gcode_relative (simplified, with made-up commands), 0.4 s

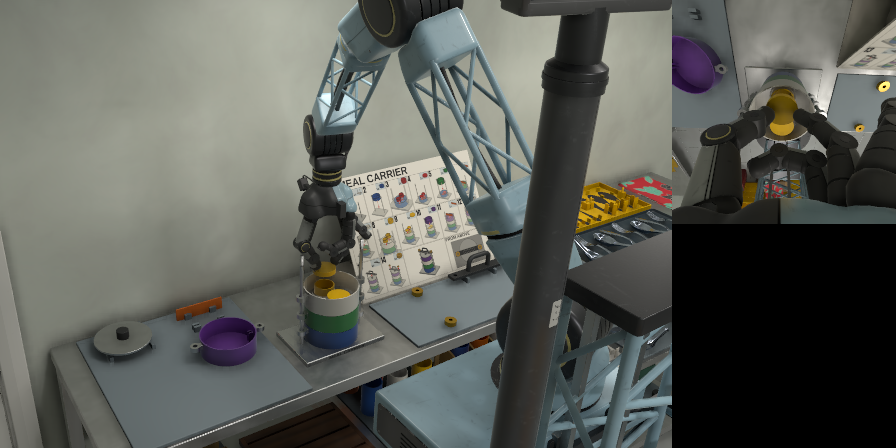R 659 0 189, -1 0 -100, -4 -100 0, 24, tips 0 -25 177, 30 123 158, 0 23 179, -30 -25 119. Base. Camera -506 774 972, 74 -50 -45, -56 -83 2

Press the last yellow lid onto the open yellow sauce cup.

G91 G1 X-0.7 Y2.2 Z-17.4 A-2.9 B-0.3 C0.0 S9.9
